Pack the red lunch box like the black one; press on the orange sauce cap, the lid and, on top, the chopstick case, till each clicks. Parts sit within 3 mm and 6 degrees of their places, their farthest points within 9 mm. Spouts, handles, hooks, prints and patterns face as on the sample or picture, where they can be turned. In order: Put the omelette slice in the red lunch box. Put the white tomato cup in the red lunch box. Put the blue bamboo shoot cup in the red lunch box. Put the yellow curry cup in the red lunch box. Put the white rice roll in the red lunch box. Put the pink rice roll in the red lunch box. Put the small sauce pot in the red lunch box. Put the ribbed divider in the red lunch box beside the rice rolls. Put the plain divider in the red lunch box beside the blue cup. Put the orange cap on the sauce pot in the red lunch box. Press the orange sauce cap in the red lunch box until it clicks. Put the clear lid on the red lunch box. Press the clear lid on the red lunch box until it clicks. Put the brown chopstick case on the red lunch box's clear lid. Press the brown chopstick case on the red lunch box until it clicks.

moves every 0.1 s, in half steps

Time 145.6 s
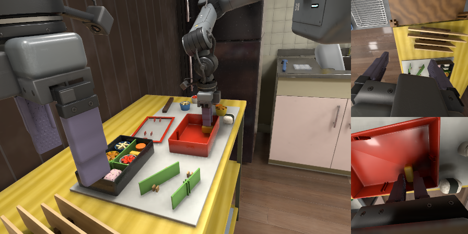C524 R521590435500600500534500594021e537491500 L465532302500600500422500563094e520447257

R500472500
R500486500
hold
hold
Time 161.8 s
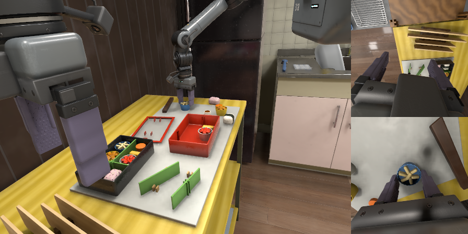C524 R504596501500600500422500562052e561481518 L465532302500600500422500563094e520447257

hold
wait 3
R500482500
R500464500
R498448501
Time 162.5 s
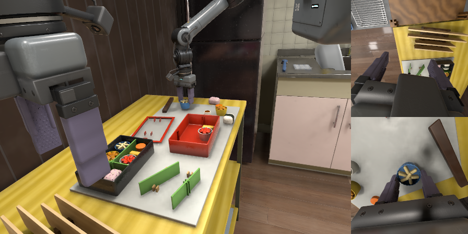C524 R504592501500600500422500562050e562480519 L465532302500600500422500563094e520447257

R501442497500502500500
R501446486500508500500
R502456471500520500500
R504470442502546499500e489486497
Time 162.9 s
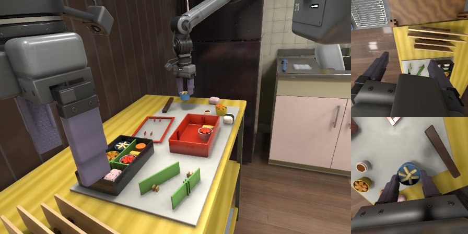C524 R504580498499600500427500568050e565475520 L465532302500600500422500563094e520447257

R507482417501570497500
R507494408499584498500
R510502413500590500500
R507504417500592500500
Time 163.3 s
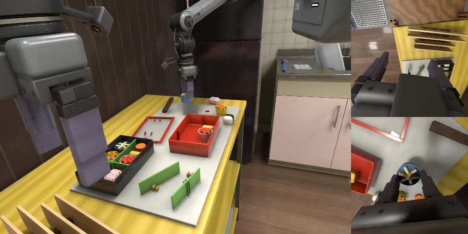C524 R506578482500600500469500595050e559477518 L465532302500600500422500563094e520447257

R506504418500594500500e460514479
R506504418500594500500e459512477
R507504417500592500500e457516474
R507504417500584500500e455516471
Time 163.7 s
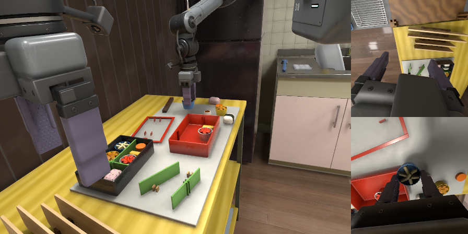C524 R508579461500600500546500589050e550480512 L465532302500600500422500563094e520447257

R507504420498576501500
R506504434500560500500
R505502449499540498500e465502472
R502500468500522500500e475488480
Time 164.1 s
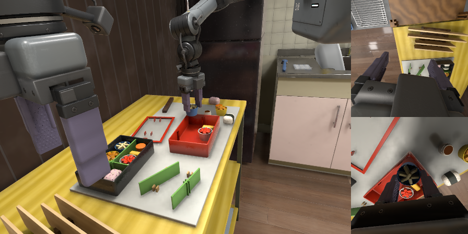C524 R509580447500600500580500560050e541483506 L465532301500600500422500563094e520447257

R501500486500510500500e487488489
R501500497500504500500e495494496
Re499498498
hold
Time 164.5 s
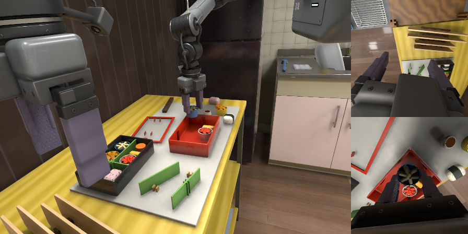C524 R509580445500600500583500556050e539481504 L465532302500600500422500563094e520447257

hold
R501510495
R504518491
R503530494500502500500
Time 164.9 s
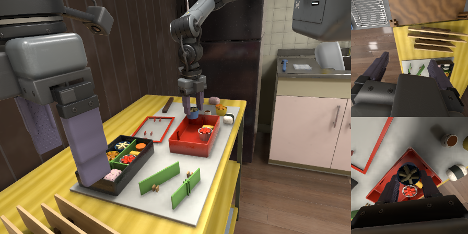C524 R509582444500600500583500556050e539483503 L465532302500600500422500563094e520446257

R501538497
R502542499
R500540500
R501532502
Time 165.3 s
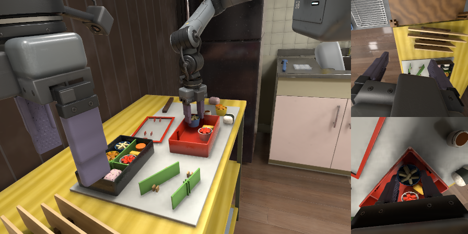C524 R510591443500600500583500555050e538488502 L465532302500600500422500563094e520446257

R500522500
R498512501
R498506504
R498502504
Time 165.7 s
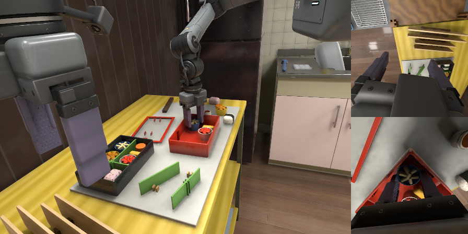C524 R509595444500600500583500555050e538490501 L465532302500600500422500563094e520446257

hold
hold
R500502500500500500503
hold
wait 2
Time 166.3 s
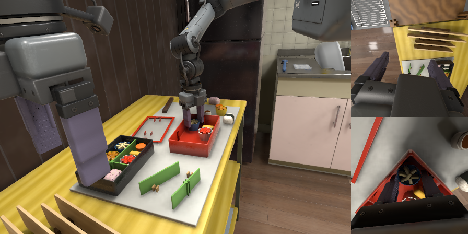C524 R509595444500600500583500555053e538490501 L465532302500600500422500563094e520446257

hold
hold
hold
R500486500
R500474500
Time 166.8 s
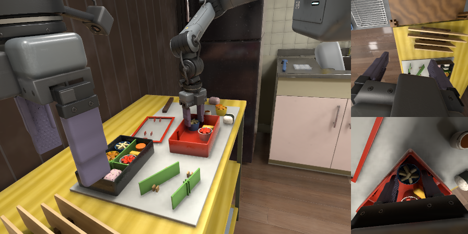C524 R509593444500600500583500555053e538490502 L465532302500600500422500563094e520446257

R500464500
R503460501
R509460508e510474513
R519466521500498500500e518470519
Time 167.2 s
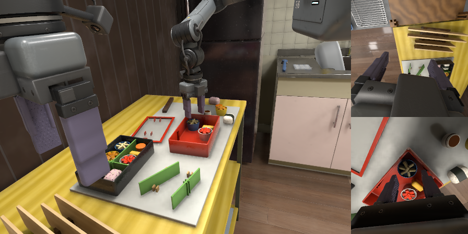C524 R511584445500600500583500555053e540485504 L465532302500600500422500563094e520446257

R538478538500496500500e539478535
R554490554500494500500
R563498561500492500500
R564504562499490498500
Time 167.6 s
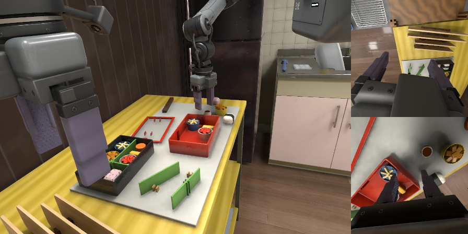C524 R521582455499600500581500559053e552482514 L465532302500600500422500563094e520447257

R565508564499490498500
R565508564500490500500
R562508559502492499500
R555508551502494499500
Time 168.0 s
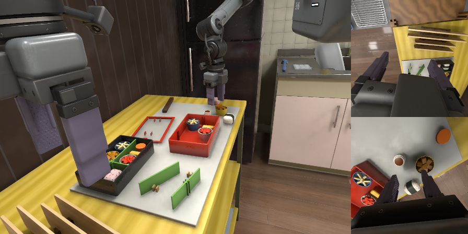C524 R535584469500600500576500565053e573482522 L465532302500600500422500563094e520447257

R543506542500496500500
R532504532500496500500
R518502519
R508502509
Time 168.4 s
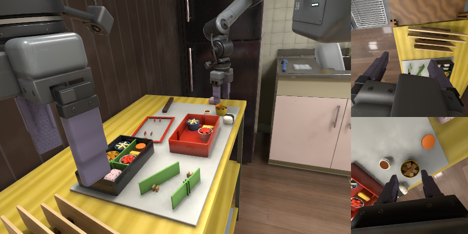C524 R542585476500600500574500567053e585481525 L465532302500600500422500563094e520447257

hold
hold
hold
R502510499500500500508e496498500
R503524498e490502499
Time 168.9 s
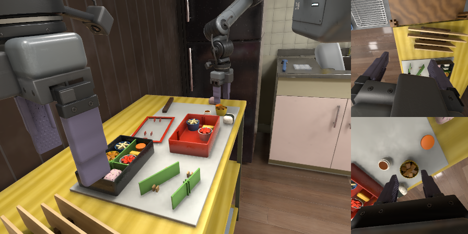C524 R543586476500600500574500567053e585481525 L465532302500600500422500563094e520447257

R502538496e485510497
R501546497
R500536500
R500520500
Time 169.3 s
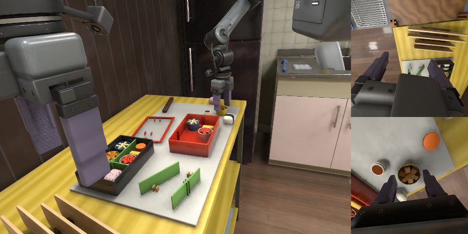C524 R543594476500600500574500567061e582484524 L465532302500600500422500563094e520446257

R500508500
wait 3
R500500500500500500497
hold
R500500500500500500496
